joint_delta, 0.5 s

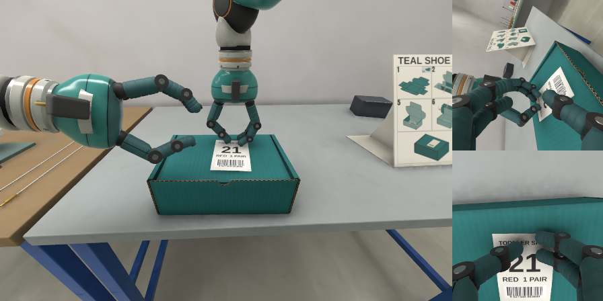R joints 109 21 -116 62 -56 60 -40, 540 -17 882, 1 -1 -100, 0 -100 1, 13, tips 0 -14 141, 12 17 142, -12 17 143. L joints 33 58 -38 116 105 -26 -29, 436 59 962, 33 -91 -26, -38 13 -92, 34, tips 0 26 145, 12 -25 147, -12 -25 146. Torso joints 483. Base. Head 0 32. Camera 196 0 1061, 85 0 -52, 0 -100 0

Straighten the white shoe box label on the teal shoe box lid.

R485492497490499495494522t500487505i500509504m500509504 L368635622538564562505505t500502500i500497500m500497500 T499
